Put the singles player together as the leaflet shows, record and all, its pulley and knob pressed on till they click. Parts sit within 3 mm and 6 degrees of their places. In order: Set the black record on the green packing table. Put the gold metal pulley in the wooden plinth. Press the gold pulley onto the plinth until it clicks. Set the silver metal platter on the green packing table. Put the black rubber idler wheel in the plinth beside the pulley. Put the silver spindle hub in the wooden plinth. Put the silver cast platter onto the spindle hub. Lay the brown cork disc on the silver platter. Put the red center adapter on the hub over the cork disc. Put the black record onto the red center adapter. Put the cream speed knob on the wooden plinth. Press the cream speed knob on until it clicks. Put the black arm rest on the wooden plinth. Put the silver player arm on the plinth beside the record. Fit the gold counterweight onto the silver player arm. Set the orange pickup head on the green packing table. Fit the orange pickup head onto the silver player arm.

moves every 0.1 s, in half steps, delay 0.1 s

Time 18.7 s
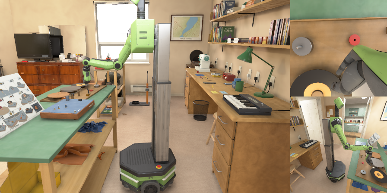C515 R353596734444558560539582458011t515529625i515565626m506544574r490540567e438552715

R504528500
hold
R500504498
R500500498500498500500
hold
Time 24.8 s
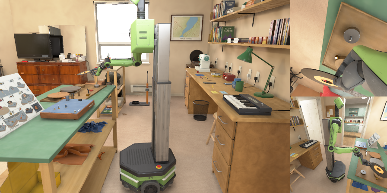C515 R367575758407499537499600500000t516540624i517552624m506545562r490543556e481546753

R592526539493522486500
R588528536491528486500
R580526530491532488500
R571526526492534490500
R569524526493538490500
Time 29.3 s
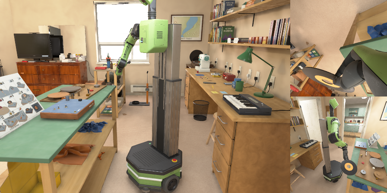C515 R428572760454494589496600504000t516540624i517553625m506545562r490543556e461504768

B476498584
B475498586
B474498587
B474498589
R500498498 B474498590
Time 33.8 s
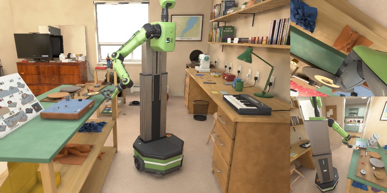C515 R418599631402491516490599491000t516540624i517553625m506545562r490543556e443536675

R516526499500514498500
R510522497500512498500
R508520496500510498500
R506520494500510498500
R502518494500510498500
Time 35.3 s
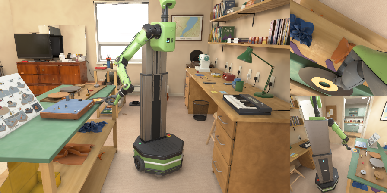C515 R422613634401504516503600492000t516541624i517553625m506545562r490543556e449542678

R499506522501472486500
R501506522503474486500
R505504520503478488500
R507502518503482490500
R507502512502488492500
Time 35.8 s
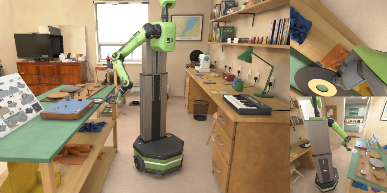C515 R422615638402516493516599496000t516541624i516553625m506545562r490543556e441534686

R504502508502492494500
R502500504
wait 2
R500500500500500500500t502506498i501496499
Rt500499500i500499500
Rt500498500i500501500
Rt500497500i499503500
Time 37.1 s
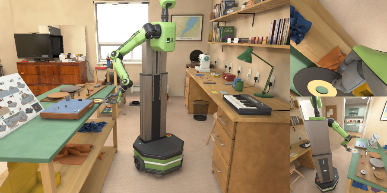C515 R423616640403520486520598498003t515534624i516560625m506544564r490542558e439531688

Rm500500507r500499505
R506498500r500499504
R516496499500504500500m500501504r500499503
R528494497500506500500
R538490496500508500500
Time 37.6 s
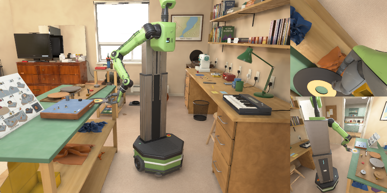C515 R424615640403520487520598498006t515532624i515562625m506543573r490541565e440532688

R540482496500506500500
R536474498
R524462499498498502500
R510446495496492504500
R506428494496486506500
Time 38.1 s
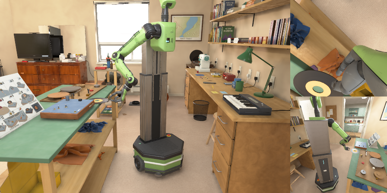C515 R433610639402520490520598497006t515531624i515562625m506544574r490540566e441533688

R510412497496480508500
R518408501498476506500
R524414505498476504500
R526428509500480502500
R525442511502484502500
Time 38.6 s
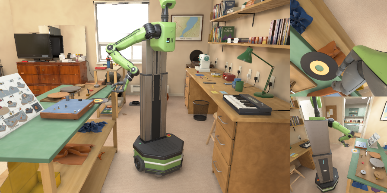C515 R437589638405515472517599497006t515531624i515562625m506544574r490540566e430516682

R520460509502488500500
R516476503502490498500
R510494495500492496500t500495500i500505500
R505514486498494492500
R501534472495494486500
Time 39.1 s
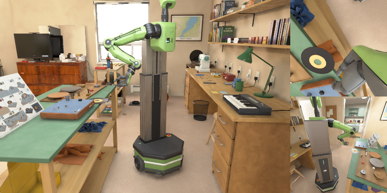C515 R442580639409517462518598500008t515531624i515563625m506544574r490540566e427507675

R498550458493492480500
R495564446493490472500
R493574436492486466500
R490574430492486462500
R490568430492486460500
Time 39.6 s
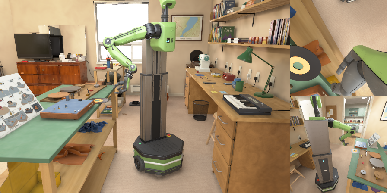C515 R442594627417531453537593497014t515527624i516567625m506544574r490540566e427505671

R491560432494484460500
R491550434496484458500
R491538438498484458500
R491526440500484460500
R489516446500484460500
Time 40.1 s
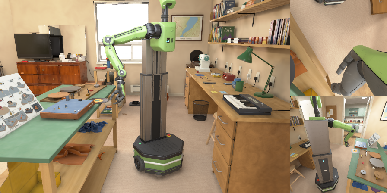C515 R440609610439554442567574499014t515527624i516567625m506544574r490540566e428502664

R487504451502484460500
R488492457502482460500
R486480463504482462500
R484468471506482462500
R485456477508482464500
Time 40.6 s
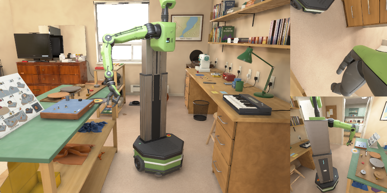C515 R437610597471572437588546512014t515527624i516567625m506544574r490540566e429499657

R485446483508482464500
R485436487510482463500
R486432493510484467500
R488432499511484471500
R490436503509486476500
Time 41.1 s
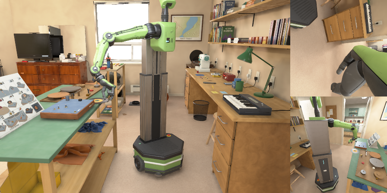C515 R434596593505581441595515529014t515527624i516567625m506544574r490540566e430496652

R492444504507488480500
R494456506505490486500
R496468506505494490500
R500482504504496494500
hold
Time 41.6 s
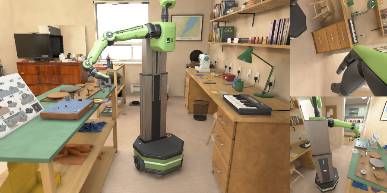C515 R432583594523582448592498538014t515527624i516567625m506544574r490540566e431494649

hold
R500500502
hold
R502500500 B500500501
B500500506
B499500513
B499500522
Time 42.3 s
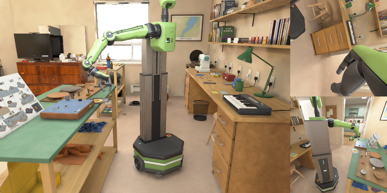C515 R433582594525582449592497540014t515527624i516567625m506544574r490540566e432494648

B500500528
R502498498 B500500536
B500500543
B500500549
B501500555
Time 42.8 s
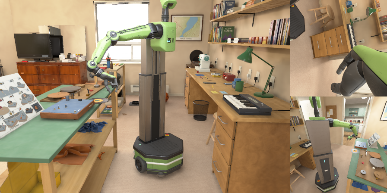C515 R448582583531582452587497550014t515527624i516567625m506544574r490540566e440494637

R502500502 B501500561
B501500567
R502500500 B500500571
B500500576
R502498500 B501500578
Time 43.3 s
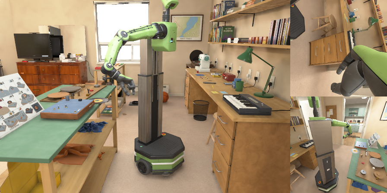C515 R481582567540582460574497568014t515527624i516567625m506544574r490540566e461494618

B501500582
B501500584
B501500587
B501500588
B501500589
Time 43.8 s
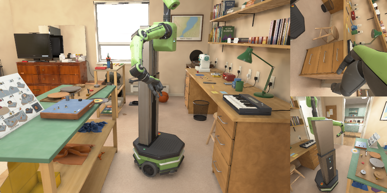C515 R528582557550582474551497586014t515527624i516567625m506544574r490540566e494494600

B501499588
R500500502 B501499588
B501499587
B501499585
B501499582
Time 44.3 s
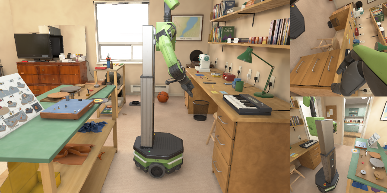C515 R579582563556582491521497598014t515527624i516567625m506544574r490540566e534494593

B501499579
B501499575
B501499571
B501499566
B501499561
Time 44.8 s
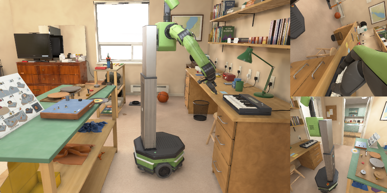C515 R621582582556582507493497600014t515527624i516567625m506544574r490540566e569494598

B501499555
R498500498 B501499549
B501499543
B501499535
B501499528
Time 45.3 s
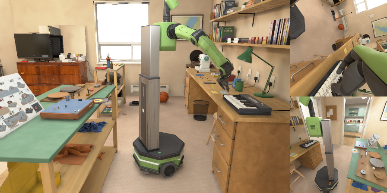C515 R646582601554582517474497596014t515527624i516567625m506544574r490540566e592494607

R498498500 B500499521
B500499514
R496500498 B501499507
B505499509
B512499524
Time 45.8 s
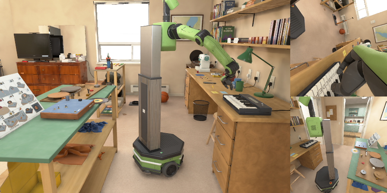C515 R654582608553582521467497594014t515527624i516567625m506544574r490540566e600494611

R504500504 B521500545
B529501564
R510500509 B533501575
B532502576
B527502568
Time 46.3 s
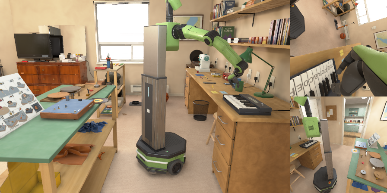C515 R677582629550582528456497590014t515527624i516567625m506544574r490540566e622494625

B519501552
R494498494 B510501529
hold
R494498492 B501501503
B502501502
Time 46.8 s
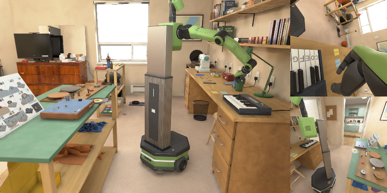C515 R696582654545583534443497582014t515527624i516567625m506544574r490540566e643494642

R500500500 B504501504
B505501506
B505501509
B505501511
B506501513
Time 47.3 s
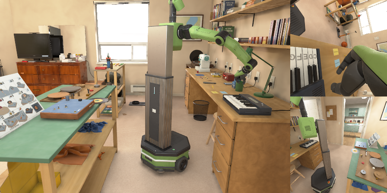C515 R698582658545582535442497581014t515527624i516567625m506544574r490540566e645494645

B507501514
B508501515
B508501516
B509501517
B509501517
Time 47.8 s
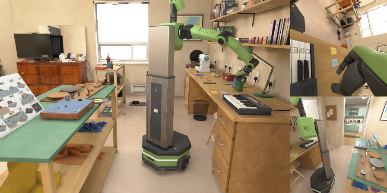C515 R705582668543582537438497578014t515527624i516567625m506544574r490540566e652494652

B509501517
B509501517
B510501518
B510501518
B509501518
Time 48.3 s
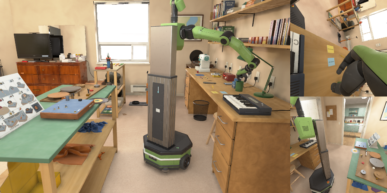C515 R712582681540582540433497574014t515527624i516567625m506544574r490540566e661494662

B509501517
B509501517
B509501516
B508501515
B508501514
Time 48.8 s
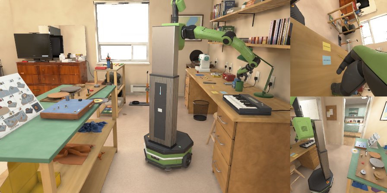C515 R718582694538582542428497570014t515527624i516567625m506544574r490540566e669494672

B507501514
B507501512
B506501511
B505501509
B504501508
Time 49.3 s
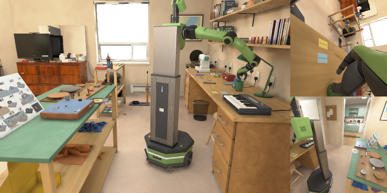C515 R722582705535582544425497566014t515527624i516567625m506544574r490540566e674494680

B503501506
B502501505
hold
hold
B501501501
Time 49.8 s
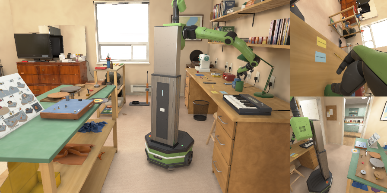C515 R724582709535582545424497565014t515527624i516567625m506544574r490540566e676494684

B502501503
B502501504
B503501506
B503501507
B504501507
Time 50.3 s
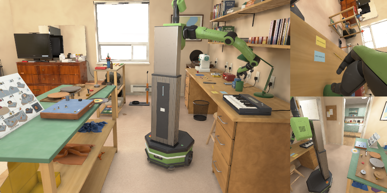C515 R725582712534582545423497564014t515527624i516567625m506544574r490540566e677494686

B504501507
B505501508
B504501508
B504501507
B503501506
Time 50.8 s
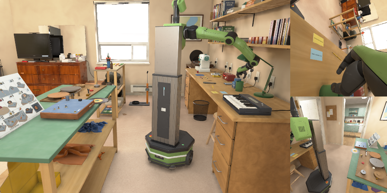C515 R727582719533582546421497561014t515527624i516567625m506544574r490540566e680494691

B503501505
B502501504
hold
hold
hold
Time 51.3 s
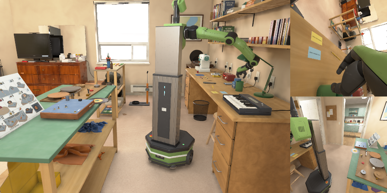C515 R728582722532582547420496560014t515527624i516567625m506544574r490540566e681495693

R500500500500500500500 B500500500
hold
R500500500
hold
hold
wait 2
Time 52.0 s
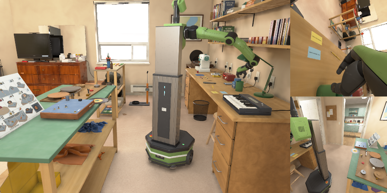C515 R728582722532582548420496561014t515527624i516567625m506544574r490540566e681495693

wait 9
B500500497
B500500492
B500500485
B500500479
R498500498 B500500473
B500500468
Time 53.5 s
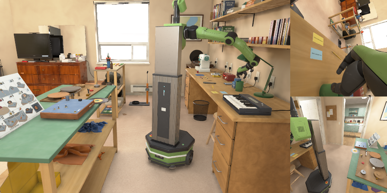C515 R727582716534582546423496563014t515527624i516567625m506544574r490540566e679495689

B500500462
B500500456
R500500498 B500500451
B501500447
B501500442
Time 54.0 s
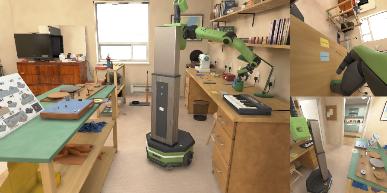C515 R720582693540582541433496574014t515527624i516567625m506544574r490540566e669495674

B500500437
B500500432
R498498498 B500500429
B501500425
B501500422
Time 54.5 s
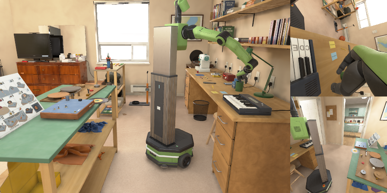C515 R703582659549582531451496587014t515527624i516567625m506544574r490540566e649495652

R500500500 B501500419
B500500417
B500500414
R498500500 B501500412
B501500412
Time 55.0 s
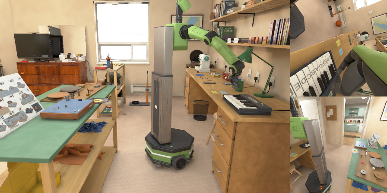C515 R671582624555582515479496598014t515527624i516567625m506544574r490540566e618495633

B501500410
B500500410
B500500410
B500500410
B501501410
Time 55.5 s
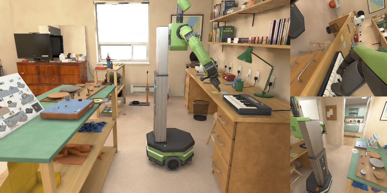C515 R626582597557582497511496599014t515527624i516567625m506544574r490540566e578495623

B501501412
B501501413
B500501415
B500501418
B501501422
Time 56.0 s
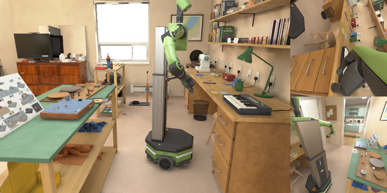C515 R576582587553582479541496591014t515527624i516567625m506544574r490540566e538495626

B501501425
B501501428
B500501432
B501501435
B501501440
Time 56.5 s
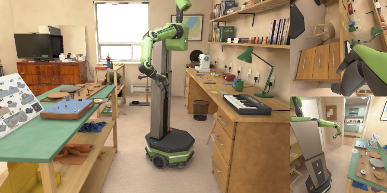C515 R532582590546582465564496577014t515527624i516567625m506544574r490540566e506495638

R502500500 B501501445
B500501450
B500501455
R502498500 B501501460
B501501466
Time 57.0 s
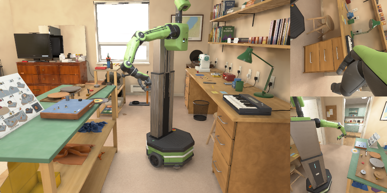C515 R502582600538582457578496563014t515527624i516567625m506544574r490540566e486495652

B501501471
B500501478
R502500500 B500501484
B500501490
hold
